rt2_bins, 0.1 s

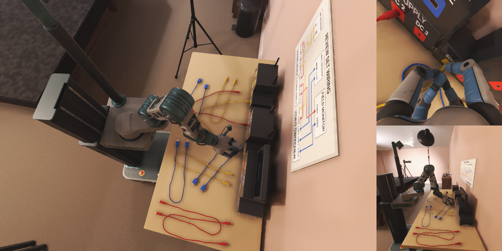R 633 -54 32, 73 -5 -68, -7 -100 0, 0, tips 0 -10 158, 31 0 158, 0 10 157, 9 0 142. Base. Camera 506 -336 1064, -13 36 -92, 99 11 -10

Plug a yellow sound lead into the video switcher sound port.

0 128 128 128 128 128 128 255 128 130 126 128 128 128 128 128 128 128 128 128 128 128 128
